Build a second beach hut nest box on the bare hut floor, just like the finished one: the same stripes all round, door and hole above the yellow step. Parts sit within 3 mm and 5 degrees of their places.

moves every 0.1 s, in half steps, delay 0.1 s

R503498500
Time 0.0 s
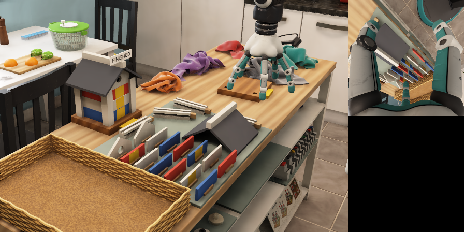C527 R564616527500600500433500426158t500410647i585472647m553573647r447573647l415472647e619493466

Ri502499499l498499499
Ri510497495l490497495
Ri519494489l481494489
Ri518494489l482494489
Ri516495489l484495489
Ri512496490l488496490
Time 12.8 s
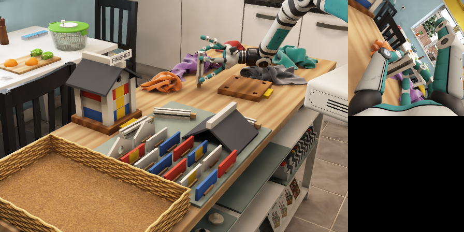C527 R533642662400502504504500600025t500478647i589471645m512516646r488516647l406469644e618563597

R502510496499500496500
R501506499
R501508499500500497500
R501508499500500494500
R501506499499500490500
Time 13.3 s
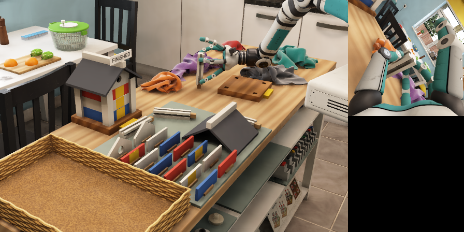C527 R533643662400505504504500600026t500478647i589471645m515516646r488516646l406469644e617563597

R501504499499500484500t500511494m498493497r498493497
R502504496501500477500
R502504496498500469500
R500502497497500459500
R499500499497500450500m496493497r500493498
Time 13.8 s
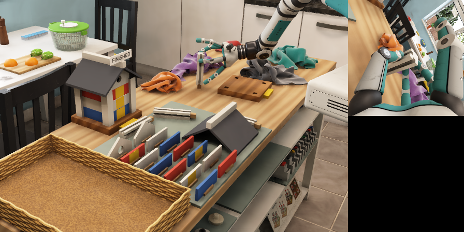C527 R533644662404528504505500600026t500478646i589471645m515516647r487516646l406469644e617552594

R499502496497498445500
R499502496497498442500
R497500497497500442500
R496500498499500443500
R496500498498500446500
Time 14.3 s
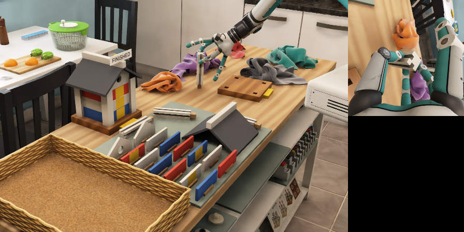C527 R533645662429571502504501600025t500479646i589471645m513516646r487517647l406469644e612539587

R496500498497500448500
R493500498498500446500
R493502498499500443500
R493504498499500443500m498493497r501491496
R496504498498502446500
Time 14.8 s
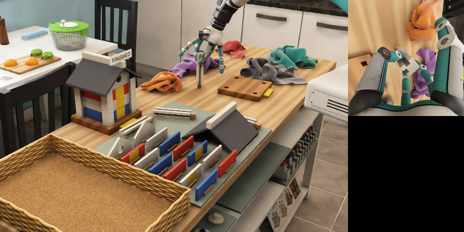C527 R532645662471596500503501600025t500480646i589471645m512516646r487517647l406469644e601544583

R496504498498502452500
R497504500500500459500
R499506499499500467500
R502506496501502477500
R504504496500500489500
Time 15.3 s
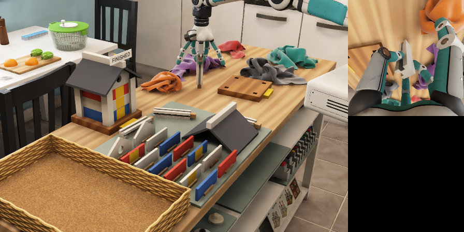C527 R531646662504600500504500600025t500480645i589471645m512516646r487516647l406469644e591565583

hold
hold
hold
R506488497
R513472499500504500500
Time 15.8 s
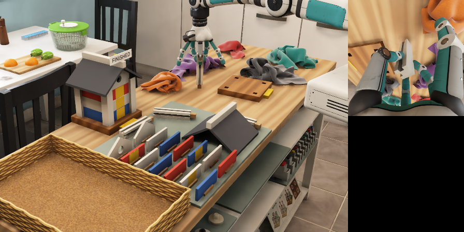C527 R532645662505600500504500600025t500480646i589471645m512517646r487516647l406469644e591567583

R539466509501512501500
R566470517501518504500
R584474525501524504500
R593476528503526506500
R595478531503526506500
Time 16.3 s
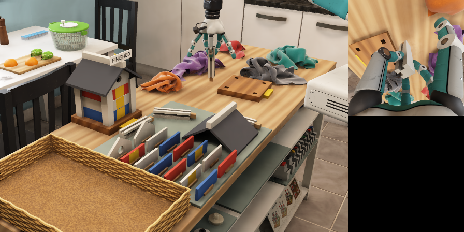C527 R551637669501600501524499597025t500480646i589471645m512516646r487516647l406469644e600547584

R595478531501528507500
R594480529501528507500
R590482528503526506500t500509496r502492496
R570494522503520503500
R546508514501514501500
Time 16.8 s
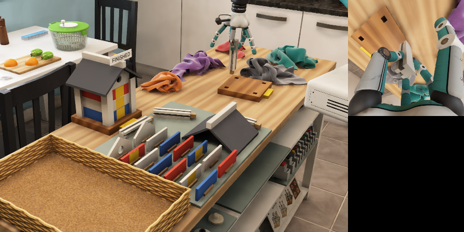C527 R572634676496600503544499590025t500479646i589471645m512516646r487516646l406469644e613536586

R522516506
R508516500
R503510497
R502502496
hold
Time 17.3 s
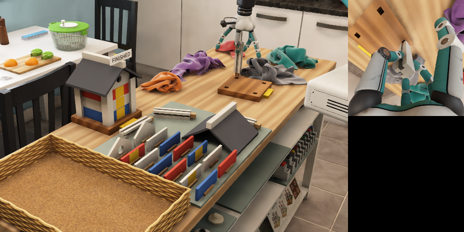C527 R575638677496600503547499588025t500479646i589471645m512516646r487516646l406469644e614537587

hold
R500500500496500501500
R500502503491500503500
hold
R503498500499500501500
hold
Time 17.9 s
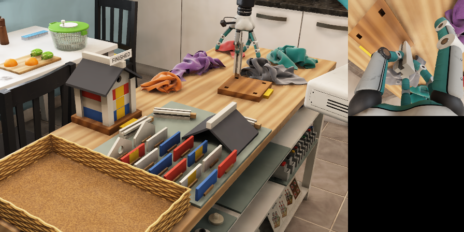C527 R574638677495600499547503588025t500479646i589471645m512516646r487516646l406469644e614541589

hold
R500502497
R500506497
R501508499
R501506499
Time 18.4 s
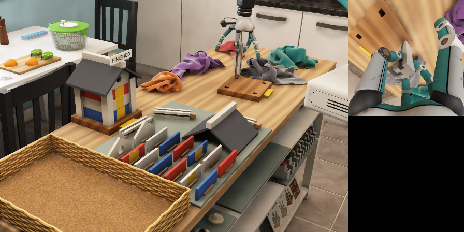C527 R574639677495600499547503588025t500479646i589471645m512516646r487516646l406469644e614541589

R503504497
R503502497m500493498r502493497
hold
hold
R500502497
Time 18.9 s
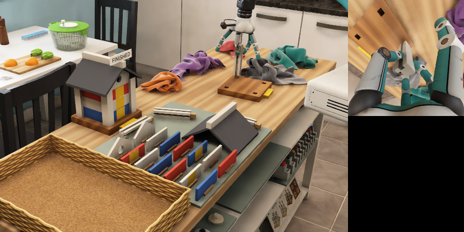C527 R575640677495600499547503588025t500479646i589471645m512516647r488516646l406469644e614542589

R500506497500502500500t500507497m501495498r501494498
R501512499i501500500r500495498l499500499
R501514499t500506498i503499499m501497499r500496499
R501512499i505499498l498500498
R501508499t500504498i503499498m500498499r500497499l499500499
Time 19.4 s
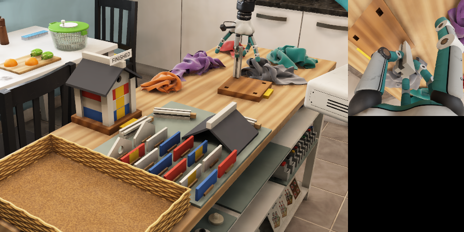C527 R574644677495600499548503588026t500479647i591470645m513516647r487516647l406469643e614544590

Rt500501499i499500500m500499499r500499499l500500501
Rt500499500i497501501m500499500r500500499l501500501
Rm501500500
Rt500499500m501501500r499501500
hold
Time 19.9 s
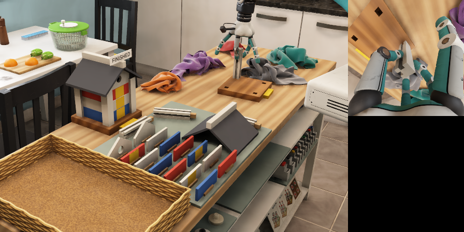C527 R574644677495600499548503588029t500476647i590471644m513518647r487518646l407470643e614544590

Rt500497499m502503500r497503500
Rt500494499i507498496m504506500r496505500l494498496
Rt500493499i512496493l488496492
Rt500497500i517494489r498504500l487496491
Ri515495490l488496491
Ri511497492l491497493
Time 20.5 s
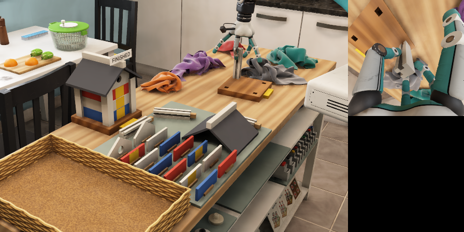C527 R574644677495600499548503588042t500470646i605465635m517523647r483523646l394466635e614544590

Rl494498495
Ri504499497l496499497
hold
hold
R501488499l499500499
R501476499l498499498
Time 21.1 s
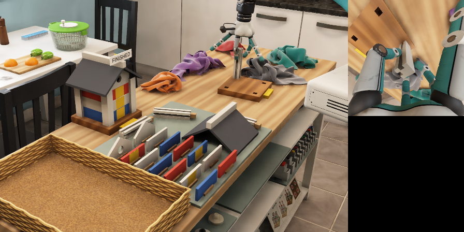C527 R574644677495600499547503588042t500471646i613464630m517523647r483523646l389464631e614544590

R500458497
R502444496
R499438490i500500499l499500499
R495442480500498500500t500498500m501502500r499502500
R483462447500496500500
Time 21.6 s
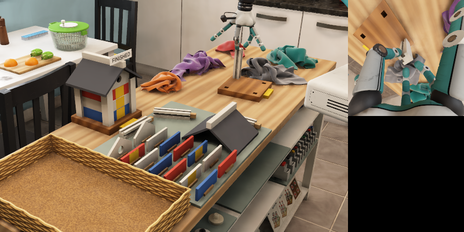C527 R574630675495600500547503588042t500471646i612464630m517524647r483524646l387463629e615535586

R471486414500492500500
R464496399500492500500i501500500
R466498397500492500500i500500501
R467498399499490499500i500500501
R467498399499490499500
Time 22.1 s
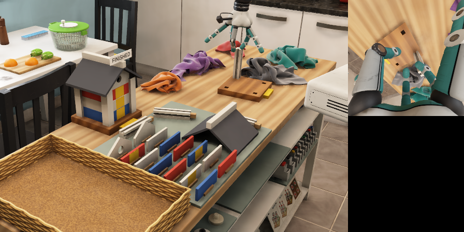C527 R565629650495600500540502592046t500469646i613463629m518525647r482525646l387464629e612518572

R466498397499492499500
R466498397500492497500
R464500402500490497500
R461502407500490500500
R451510417499492501500
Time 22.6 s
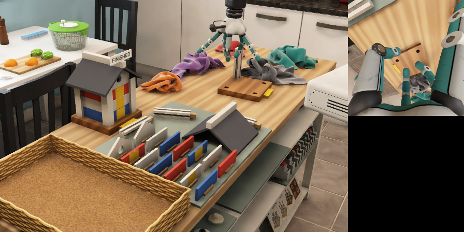C527 R555629623497600500532501595046t500469646i612464630m518525647r482525646l387464629e609508558

R441518426499492499500
R428528442499492499500
R419534453500492500500
R416538455500490500500
R415538457500490500500
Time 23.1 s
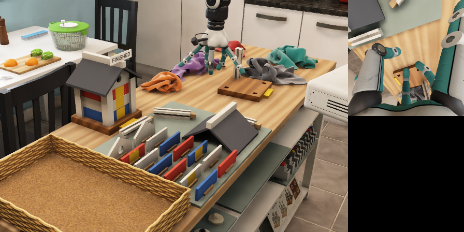C527 R534637607499600500524500597046t500469646i612464630m518525647r482525646l387464629e597513554

R415538457500492500500
R416538458500492500500
R415538460500490500500
R413538458500490500500
R415540457500492500500
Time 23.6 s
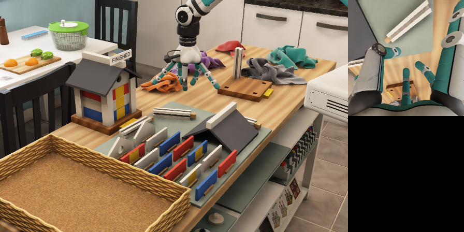C527 R507650594501600500515500599046t500469646i612464630m518525647r482525646l387464629e582527552

R419540458501492501500
R437542469501494501500
R458542479500496503500
R482526490
R497506497
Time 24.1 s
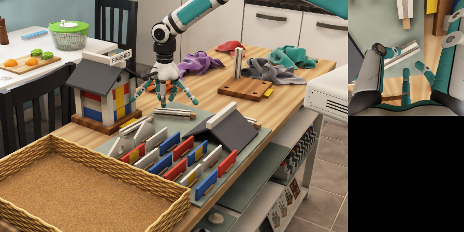C527 R494659588500600500511500599046t500469646i612464630m518525647r482525646l387464629e572541550

hold
R504498502500500500500
hold
R503498500
hold
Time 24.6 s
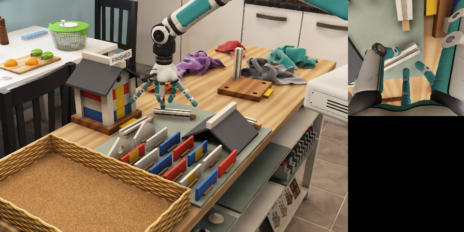C527 R495659588500600500511500599046t500469646i612464630m518525647r482525646l387464629e572542550

hold
hold
R504496502
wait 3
R504512499
R503526500500498500500
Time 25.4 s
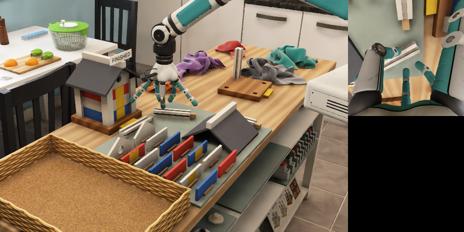C527 R495660588500600500511500599046t500469646i612464630m518525647r482525646l387464629e572542550

R501536499
R501536499t500501500m499499500r500499500
R503528500t500504500m497496500r502496500
R503518500
R503506500t500504500m497496500r503496500
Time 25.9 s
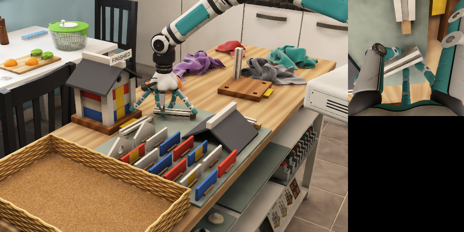C527 R495668588500600500510500599042t500471646i612464630m517524647r483524646l387464629e570548551

Rt500504500m497496500r503496500
Rt500504500m497496500
R503498500t500504500m497496500r503496500
Rt500504500m497495500r503496500
Rt500504500m500499499r503496500
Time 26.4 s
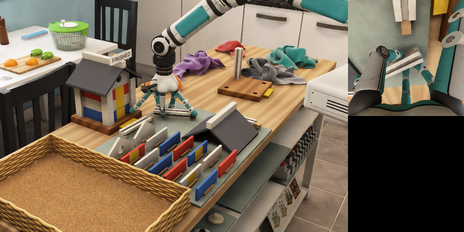C527 R495669588500600500510500599030t500477646i612464630m513519647r486518647l387464629e570548551

Rt500499500m500500499r503496500
R504496499t500502499m498497498r501499499
R503482500t500505498m496494498r502497498l502500502
R504466502499500501500t500510496i497501503m495492497r503495497l505502505
R514454514486498502500t500510495i494502506r503494497l506502505
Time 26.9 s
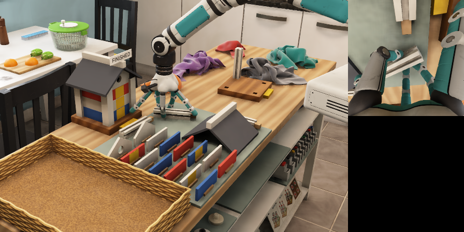C527 R495667588500600500510500599026t500477647i612464630m512517646r489516646l388464630e571545551

R528452532470496504500i492502507m497493497l507502506
R541458549456494509500i493502506l506502505
R551464559447494520500i494502505m497492497r502493497l506502505
R556466565448494533500l506502505
R556468565455496543500
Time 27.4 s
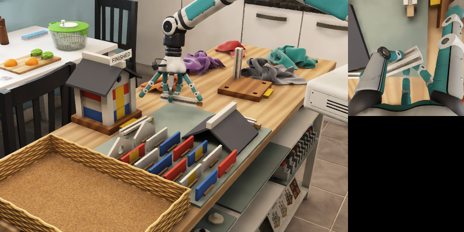C527 R503656599490594466504534594024t500478646i602467638m511517647r489516646l397467638e581547567

R556468562463500551500
R558470561470504556500
R558470561480508558500
R558470561489510561500
R557470559497514561500t500509496i499500501m498492496r501493497
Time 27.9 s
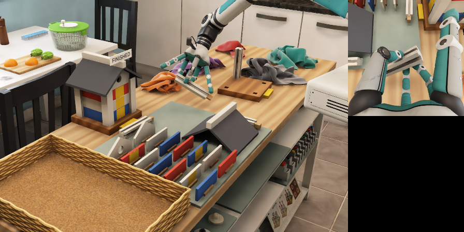C527 R517647615449566444482555582024t500478646i601467639m511516647r489516646l400468640e599547583

R554472559504518560500
R547476561513522557500
R538480563518526554500
R528486567521530551500
R518492571523532547500
